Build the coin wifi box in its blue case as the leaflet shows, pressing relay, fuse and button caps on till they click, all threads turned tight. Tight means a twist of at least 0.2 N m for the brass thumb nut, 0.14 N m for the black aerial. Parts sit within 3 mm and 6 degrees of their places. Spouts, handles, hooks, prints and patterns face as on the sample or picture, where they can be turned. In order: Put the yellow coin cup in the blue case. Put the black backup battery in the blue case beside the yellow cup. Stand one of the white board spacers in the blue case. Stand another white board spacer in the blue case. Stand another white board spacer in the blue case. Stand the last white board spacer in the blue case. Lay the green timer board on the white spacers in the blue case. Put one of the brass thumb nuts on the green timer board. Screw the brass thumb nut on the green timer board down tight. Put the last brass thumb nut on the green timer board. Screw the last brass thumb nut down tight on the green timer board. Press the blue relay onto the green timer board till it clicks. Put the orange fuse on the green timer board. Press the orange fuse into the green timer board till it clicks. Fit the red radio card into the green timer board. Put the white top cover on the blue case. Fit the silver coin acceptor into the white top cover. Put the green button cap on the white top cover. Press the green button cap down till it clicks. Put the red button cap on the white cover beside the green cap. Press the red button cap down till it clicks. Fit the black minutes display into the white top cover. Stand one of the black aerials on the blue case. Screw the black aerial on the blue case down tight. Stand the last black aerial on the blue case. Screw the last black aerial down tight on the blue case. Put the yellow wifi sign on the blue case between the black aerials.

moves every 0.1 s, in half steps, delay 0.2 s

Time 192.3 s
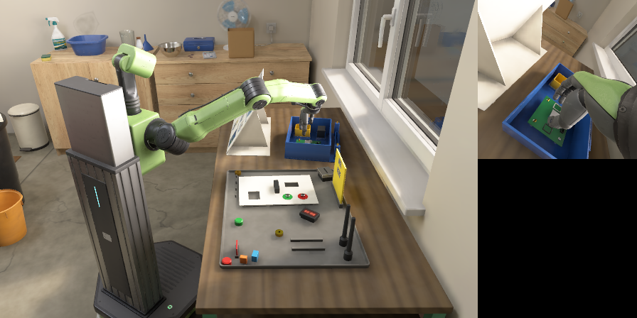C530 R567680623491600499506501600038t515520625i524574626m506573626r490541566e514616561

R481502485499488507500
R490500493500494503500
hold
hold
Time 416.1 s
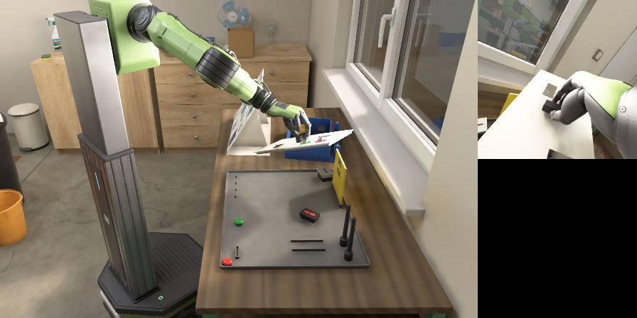C530 R554644537544588483573454449013t515532625i523560626m506560625r490542556e487575500

R541468449504532482500
R536474446506532483500
R530478445508532484500
R528482445508534484500
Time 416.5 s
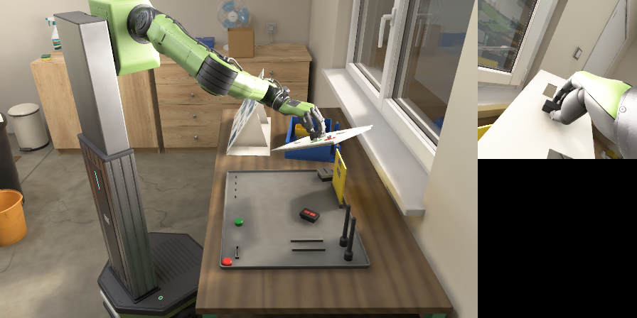C530 R564637526550582473552447433013t515532625i523560626m506560625r490542556e486581500

R526486444509534487500
R522492446511532487500
R518496446511532487500
R513502448510532489500
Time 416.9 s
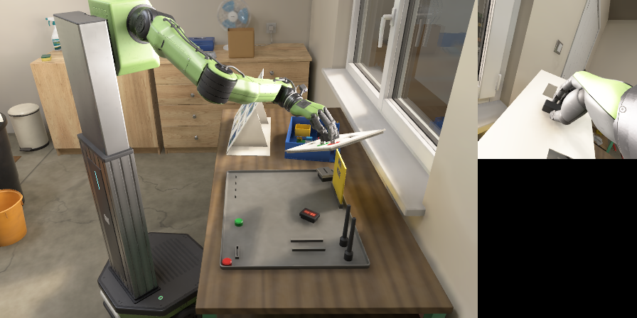C530 R570633514551579466528447420013t515532625i523560626m506560625r490542556e486588503

R507506454511530492500
R505508462511526492500
R502510470510522494500
R501508476507518495500t501518494m500493498r500501499
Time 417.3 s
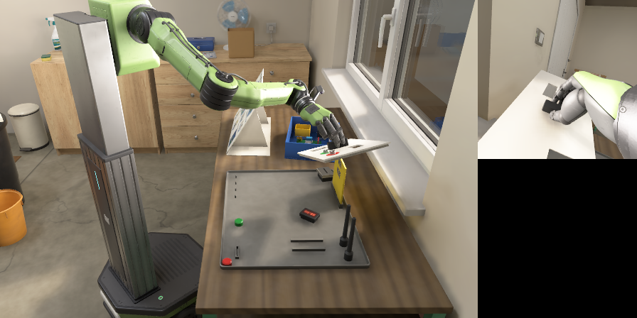C530 R574634503549578461505453412013t515532625i523560626m505560625r490542556e487594506

R498506481506514496500
R498502490503508499500
hold
hold
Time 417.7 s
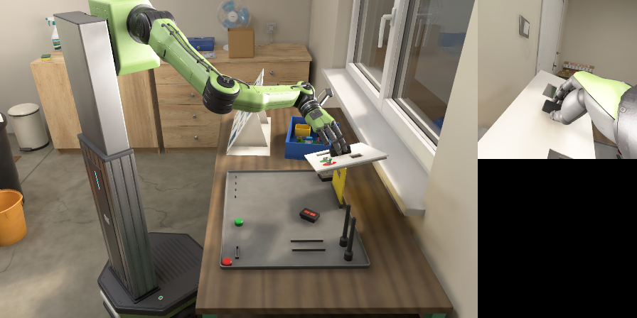C530 R574637498546579459491458410013t515532624i523560626m506560626r490543556e488597509

hold
hold
hold
R499496502
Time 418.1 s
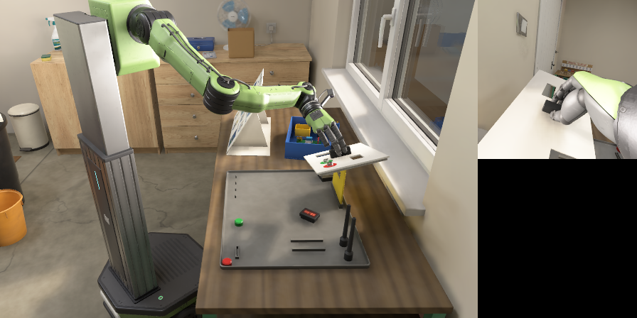C530 R574637497545579459490458410013t514532624i523560626m506560626r490543556e488597510

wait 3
B500500501
B500500507
Rt503518494m500492496 B500500517
B500500529
R499496506 B500500540
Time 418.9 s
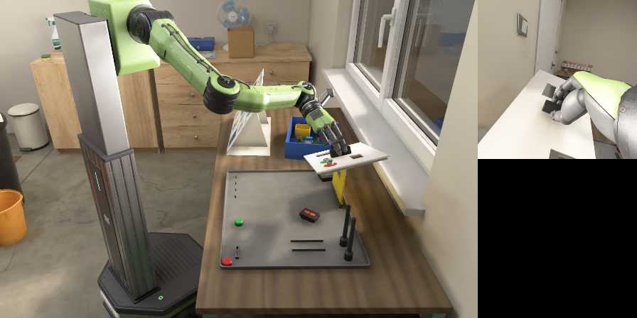C530 R574637498545579459491458410013t514532624i523560626m506560626r490543556e489597510

B500500550
B500500559
B500500566
R499498504 B500500571
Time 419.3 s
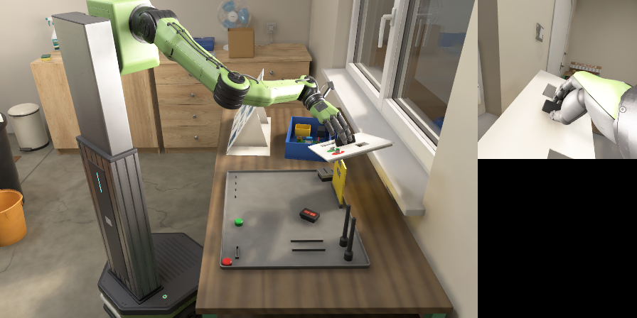C530 R583636518550579464500458409013t515532624i523560626m506560625r490543556e497597521

B500500577
B500500581
B500500582
B500500582
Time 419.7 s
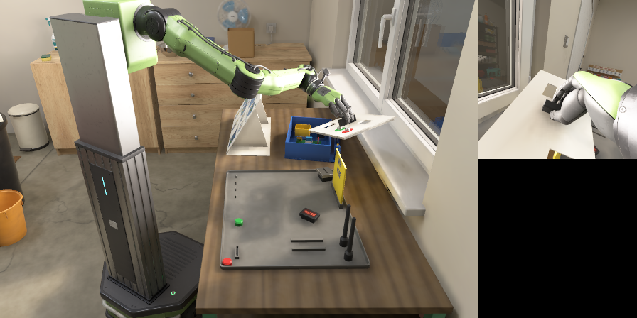C530 R593637558556579475519459411013t515532624i523560626m506560625r490543556e508598543

B500500581
B500500579
B500500575
B500500569
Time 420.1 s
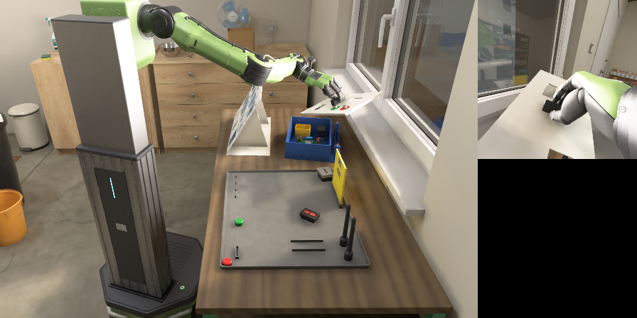C530 R594637606560579489540459418013t515532624i523560626m506560625r490543556e515598571

B500500560
R499498498 B500500552
B500500543
R499498498 B500500533
